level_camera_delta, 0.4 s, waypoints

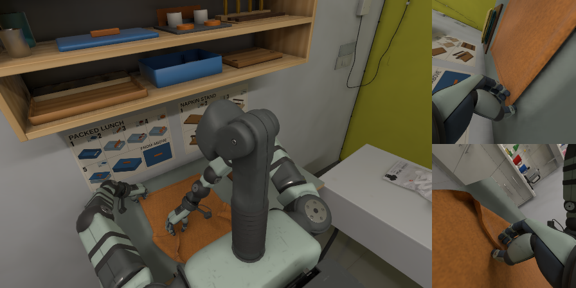R -192 778 574, -10 99 -5, -92 -11 -38, 23, tips 12 22 105, 18 57 105, 3 57 105, -11 58 102. L -392 787 759, -15 95 27, -77 6 -64, 21, tips 12 -22 104, 18 -55 105, 3 -56 105, -11 -56 102. Base. Camera 800, -3 55 83, 100 6 0

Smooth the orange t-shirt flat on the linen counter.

R500502500500500500496t500504500i500498500m500497500r500496500 L501504501500500500497t500497500i500502500m500503500r500504500 B500500500
